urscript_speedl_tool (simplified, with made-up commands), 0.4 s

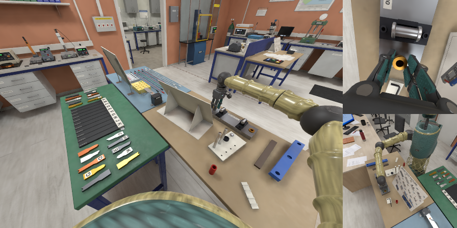R 349 547 724, 0 100 0, -86 0 -51, 31. Base. Camera 612, 0 65 76, 100 0 0

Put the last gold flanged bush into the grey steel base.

speedl(in_tool([-0.002, 0.002, 0.004, 0.00, 0.00, 0.00]), a=5)
rq_move(207)
set_base([0.000, 0.000, 0.000])
